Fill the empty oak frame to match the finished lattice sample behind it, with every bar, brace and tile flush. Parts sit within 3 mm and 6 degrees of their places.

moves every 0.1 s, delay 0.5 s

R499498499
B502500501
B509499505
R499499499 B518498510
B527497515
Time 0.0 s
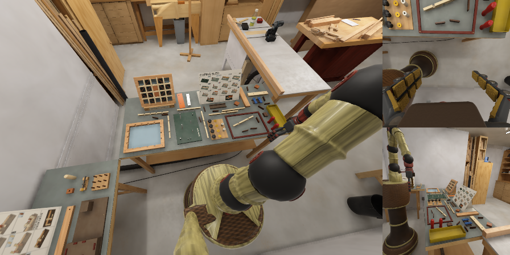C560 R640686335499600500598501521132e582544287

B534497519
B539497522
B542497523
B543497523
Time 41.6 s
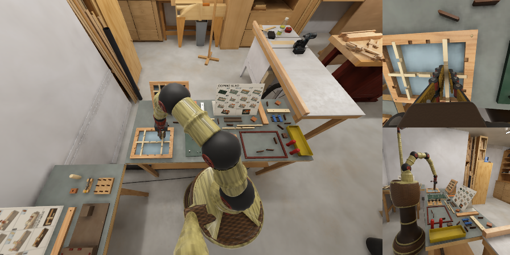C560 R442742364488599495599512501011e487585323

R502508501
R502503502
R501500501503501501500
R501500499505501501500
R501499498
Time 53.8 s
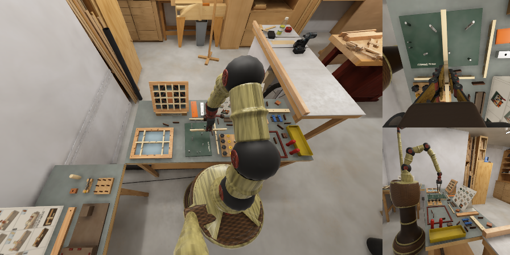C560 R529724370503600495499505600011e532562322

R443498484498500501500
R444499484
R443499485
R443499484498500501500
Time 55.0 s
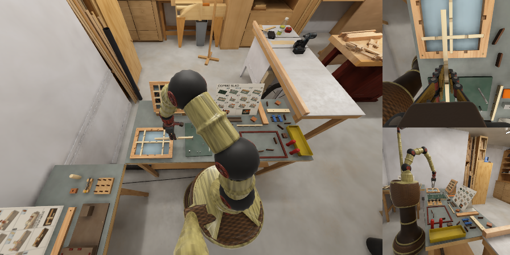C560 R461724352504599490499510600011e494568313

R460522489
R468518490
R477513493499500501500
R484509495
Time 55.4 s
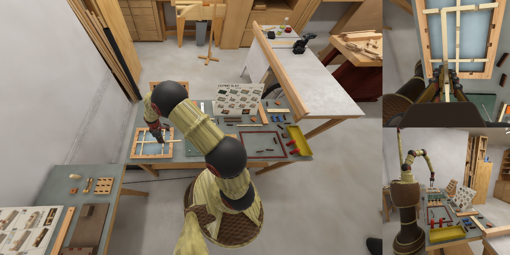C560 R439730347505599489499511599011e481578312

R492506498
R498504499
R501501499
R501499499
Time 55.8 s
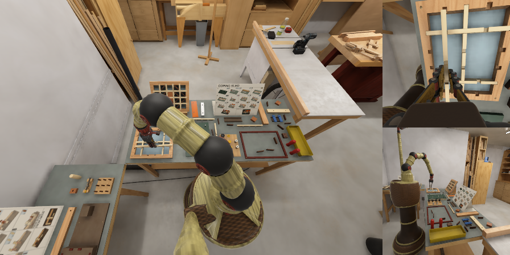C560 R425739342504599488499512599011e472587311

hold
hold
hold
hold
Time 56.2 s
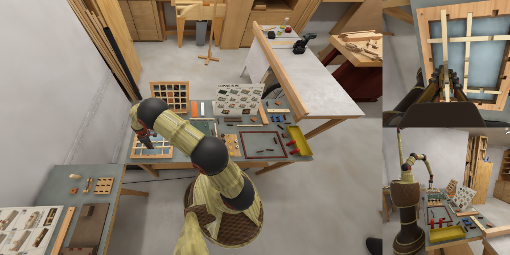C560 R421742342504599487499513599011e471589311

R503498500
hold
Re494499505
hold
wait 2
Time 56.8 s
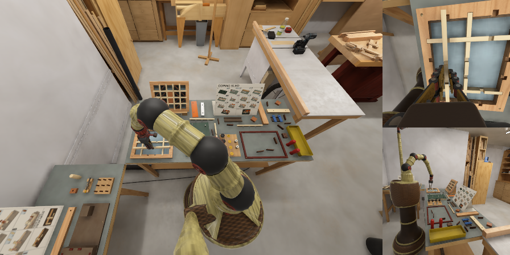C560 R421742342504599487499513599011e470590311

R502503499
R502507499
R500507499500501500500
R498503499
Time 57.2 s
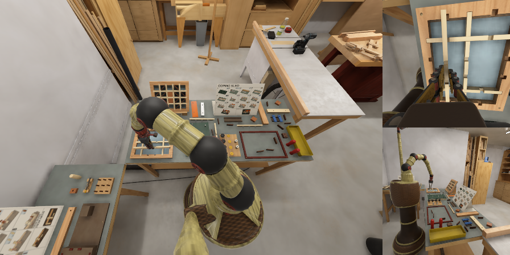C560 R421742342504599487499513599011e470589311

R499502499500500502500
R501502499500500504500
R503500500
R503499500
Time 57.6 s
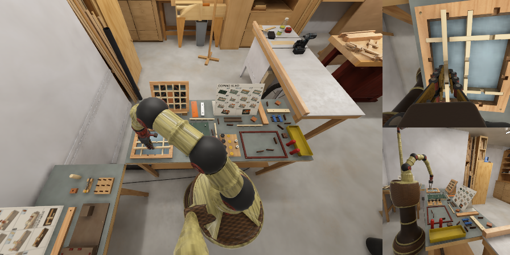C560 R422744342504599487499513599011e469591312

R502501499
R501504499
R502505499
R501503499
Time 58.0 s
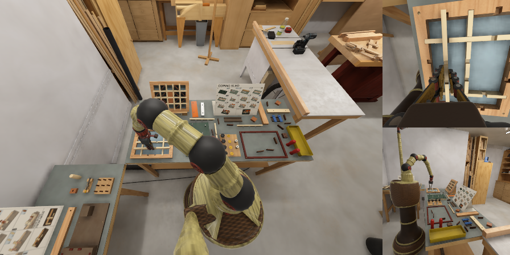C560 R421746342500599487499513599011e470591313

R501501500
R501500501
R501500503
R501500503e496503504
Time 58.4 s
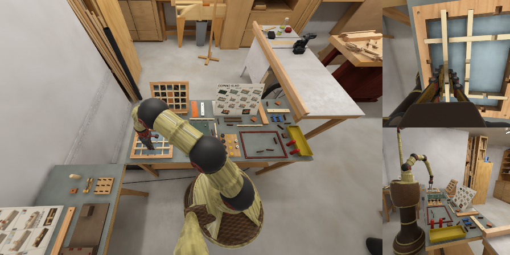C560 R421748342501599487499513599011e469593313

R501502501503500501500e495503501
R501501499505500501500e495501497
R501501498508500500500
R501502498509500500500
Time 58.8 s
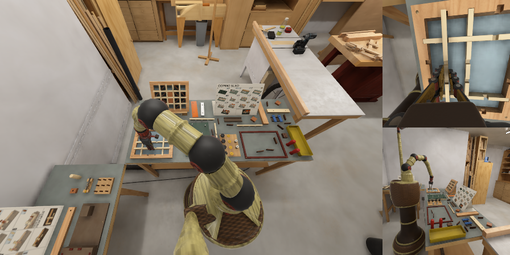C560 R421748343501599487499513599011e469593314

R501501497507500500500
R501501497
R501500498501500500500
hold
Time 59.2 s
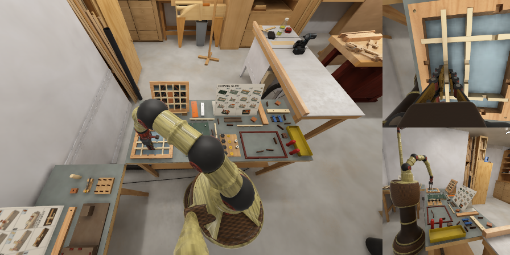C560 R421750343500600493499507600011e468593312

hold
R501500498500500500510
R501500498500500500507
hold
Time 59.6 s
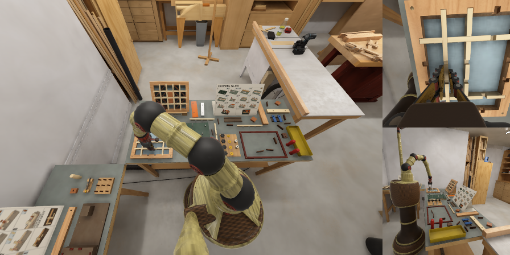C560 R421751342501600499499501600011e467592310

hold
hold
hold
hold
hold
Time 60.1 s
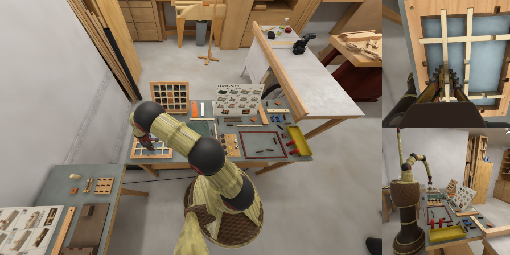C560 R421751342501600500499500600012e467592310

hold
R501489499
R503480500500501501503
R513471503500504501500
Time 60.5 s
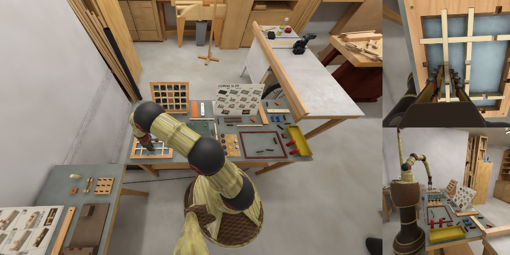C560 R421751342501600500499500600018e467593309

R528470505500508500500
R541472509500513500500
R549476511500516500500
R553478512500518499500
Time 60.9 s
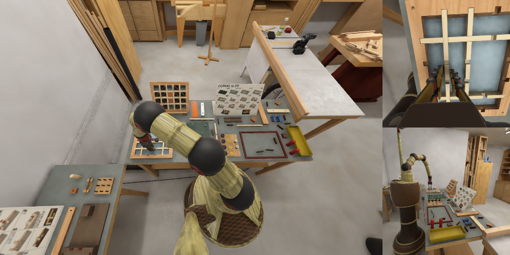C560 R422747342500600500500500600018e469590309

R554479512500518499500
R553479512500518499500
R554480511500518499500
R555484511500518499500
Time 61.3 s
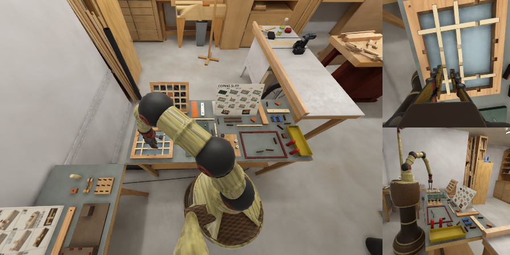C560 R438737346499600500519500598021e478578310

R556488512500518499500
R556493513500518499500
R557496513500519499500
R558499513500519499500
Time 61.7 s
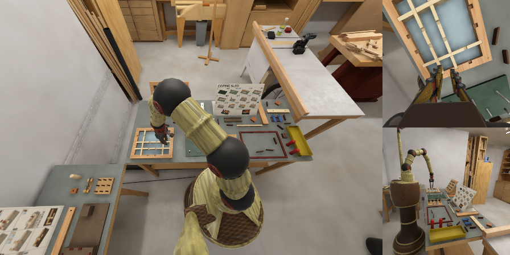C560 R456730350499600500540500592021e491568312

R557499513500519499500
R557499513500519499500
R557498512500519499500
R558499513501519499500
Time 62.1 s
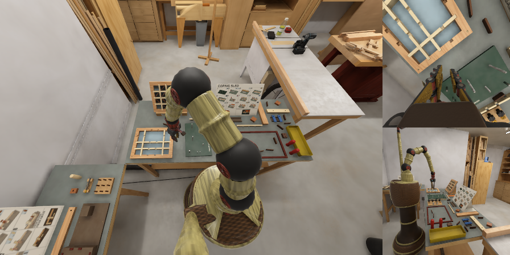C560 R478727355499600500562501579021e504564315

R558499513501519499500
R558500512500519499500
R557502513500519499500
R556508513500518499500
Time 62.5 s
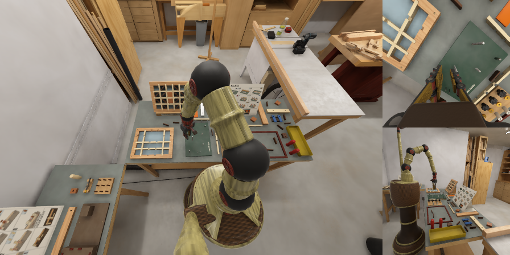C560 R500727360499600499580501560021e517562319

R555514512500518499500
R553518511500517499500
R550519511501516499500
R543517510501514499500
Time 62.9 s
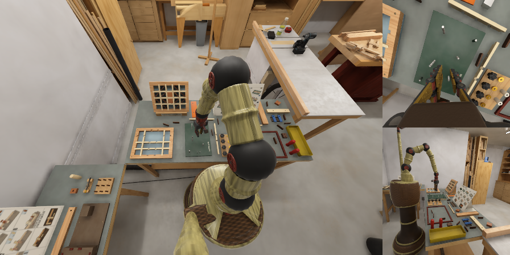C560 R522727365499600500593501537021e531562323

R535514508501512499500
R526510505500509499500
R518506504500506499500
R509505501500503499500
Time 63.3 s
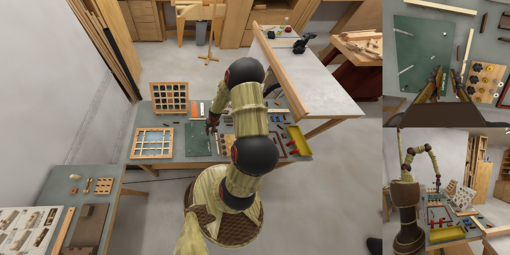C560 R542734369499600499599501514021e543568329

R503504500
hold
hold
hold
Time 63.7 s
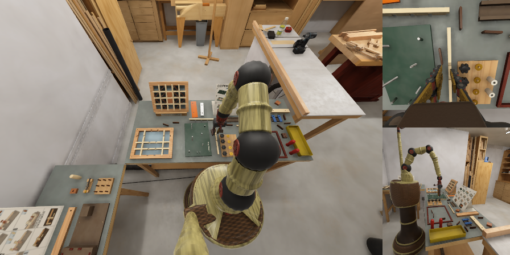C560 R554739372499600499600501500021e550573332

hold
hold
hold
R499499499
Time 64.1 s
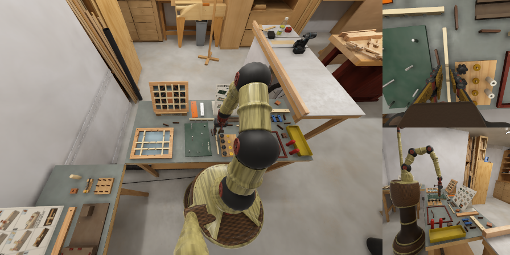C560 R555741372500600500600500499021e551574333

R498499499
hold
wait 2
R502506491501499500500
R504514484
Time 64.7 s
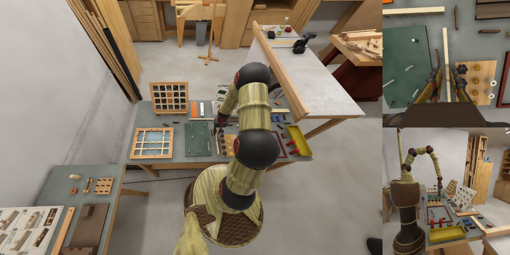C560 R554741372500600500600500499021e551574333

R504519482500498500500
R502517489
R501516494
R500515497
R500511499
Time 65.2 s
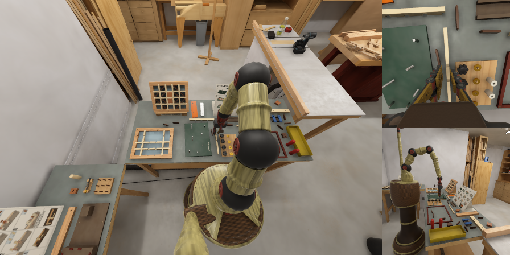C560 R555744369500600500600500500021e551575334

R500507499
R500503499
hold
hold
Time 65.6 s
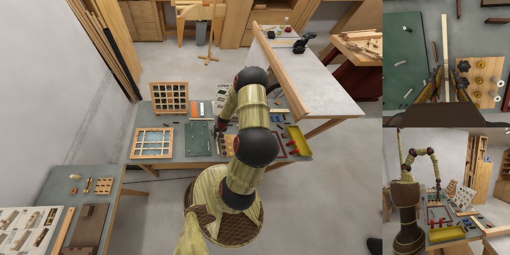C560 R555750367500600500600500502021e552581337

hold
R500498499500500500479
hold
hold
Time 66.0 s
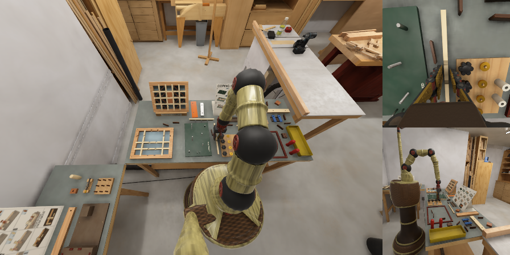C560 R555753366500600500600500502021e552583338

Re498502506
hold
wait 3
R499494498
R499485498
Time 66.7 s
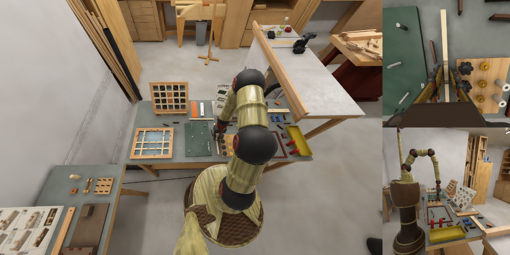C560 R555753366500600500600500502016e552583339

R498472499500499500500
R494461500500498500500
R482457500500494500500
R466461500500489501500
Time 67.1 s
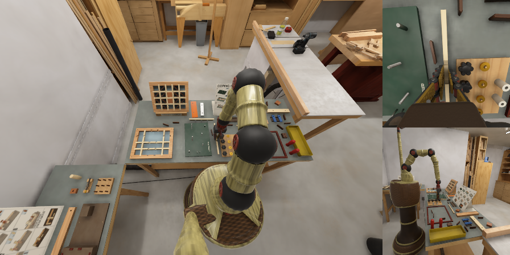C560 R555753366500600500600500502011e552582338

R453467500499485501500
R446472500498483501500
R444475501498482502500
R443480501499481502500
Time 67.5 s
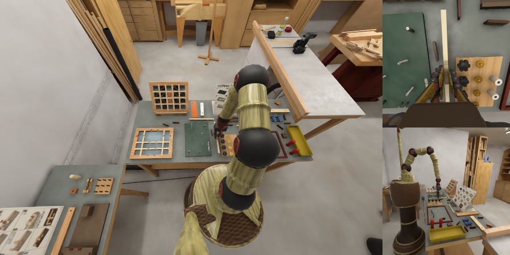C560 R554742366500600500600500503011e549571331

R442486500499481502500
R441492500499480502500
R440496501498480503500
R440499501498480503500
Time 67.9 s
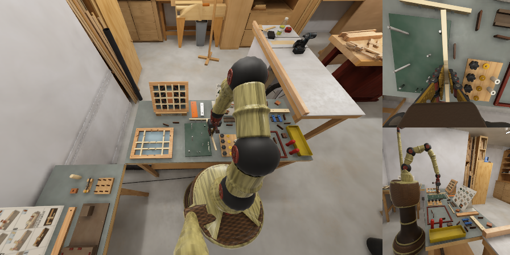C560 R536729367500600499597501524011e537563325

R440499501498481502500
R441499500499480502500
R441498500499480502500
R441499500498480502500
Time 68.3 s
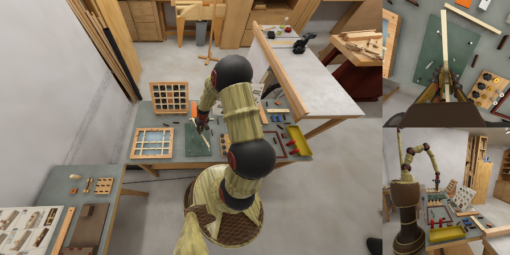C560 R510724368499600497585503552011e524562323

R440499501498481502500
R441499501498480502500
R441500501499480502500
R441502500499480501500
